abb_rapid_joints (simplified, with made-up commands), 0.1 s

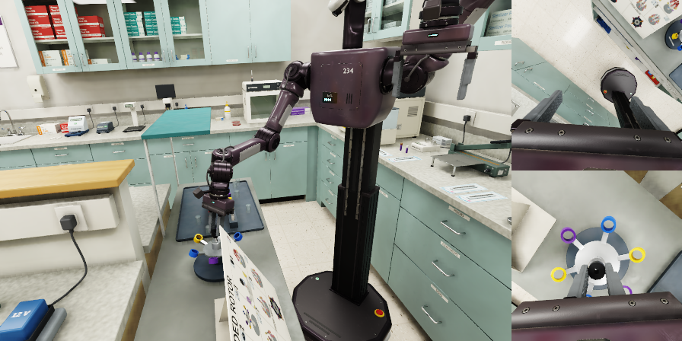R joints 29 9 -13 64 -44 -71 48, 622 -176 146, 26 2 -97, 9 -100 0, 26. L joints -7 144 20 100 -84 54 117, 422 354 608, 0 0 -100, 0 -100 0, 110. Torso joints 940. Base. Camera 1098 518 684, -66 -66 -36, -70 72 -5
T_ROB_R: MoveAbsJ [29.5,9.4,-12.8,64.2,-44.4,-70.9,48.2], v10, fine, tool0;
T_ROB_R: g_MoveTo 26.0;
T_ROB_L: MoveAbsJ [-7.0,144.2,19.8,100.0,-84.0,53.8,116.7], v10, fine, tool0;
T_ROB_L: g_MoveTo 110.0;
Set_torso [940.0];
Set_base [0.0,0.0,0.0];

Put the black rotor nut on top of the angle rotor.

T_ROB_R: MoveAbsJ [29.5,9.7,-13.6,63.6,-43.6,-70.0,48.0], v40, fine, tool0;
T_ROB_R: g_MoveTo 17.3;
